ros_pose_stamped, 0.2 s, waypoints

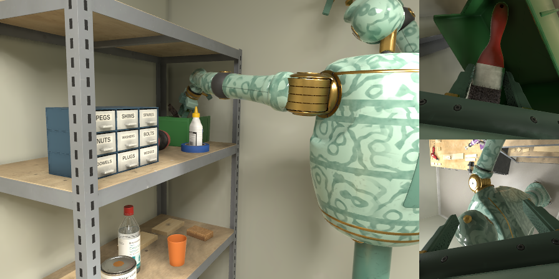R 207 33 958, -31 49 -81, 81 -31 -50, 110. L 720 405 549, 58 26 -78, -81 8 -58, 50. Camera -659 724 629, 94 -31 -13, -31 -95 2
right_pose: {position: {x: 0.2068, y: 0.0328, z: 0.9580}, orientation: {x: -0.809, y: -0.502, z: 0.002, w: 0.306}}
right_gripper: {position: 0.1100}
left_pose: {position: {x: 0.7202, y: 0.4046, z: 0.5486}, orientation: {x: -0.667, y: 0.665, z: -0.119, w: 0.313}}
left_gripper: {position: 0.0502}

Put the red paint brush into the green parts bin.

right_pose: {position: {x: 0.2057, y: 0.0348, z: 0.9581}, orientation: {x: -0.809, y: -0.502, z: 0.002, w: 0.305}}
left_pose: {position: {x: 0.7195, y: 0.4060, z: 0.5361}, orientation: {x: -0.668, y: 0.665, z: -0.120, w: 0.313}}
left_gripper: {position: 0.0702}
